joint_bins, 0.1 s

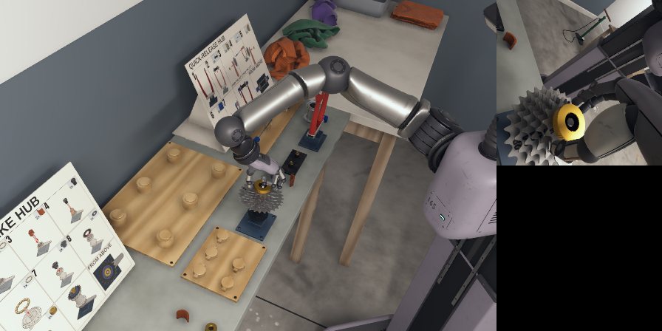R joints 114 39 49 73 -44 -104 -148, 461 -228 965, 0 1 -100, -99 17 0, 48, tips 13 9 104, 20 69 105, 5 70 105, -8 34 55. Torso joints 768. Base. Camera 821 613 1816, -26 -71 -66, -96 27 10

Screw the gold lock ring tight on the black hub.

128 128 128 128 128 129 131 121 128 128 128 128 128 128 128 128 128 128 128 128 128 128 128 128
